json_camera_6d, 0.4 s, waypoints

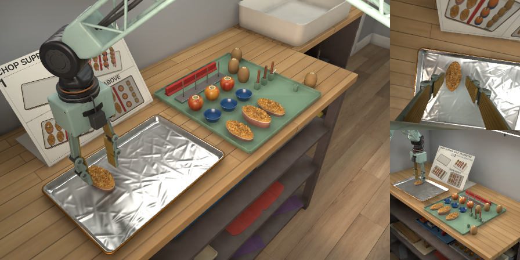R -253 97 926, 1 76 65, 66 -49 57, 72. Camera 728, -1 -76 -65
{"arm": {"position": [-0.253, 0.097, 0.926], "rotation": [-0.751, -0.424, 0.505, 0.660, -0.493, 0.567], "gripper": 0.072}}

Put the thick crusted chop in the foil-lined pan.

{"arm": {"position": [-0.116, 0.021, 0.962], "rotation": [-0.739, -0.432, 0.517, 0.673, -0.487, 0.557], "gripper": 0.072}}
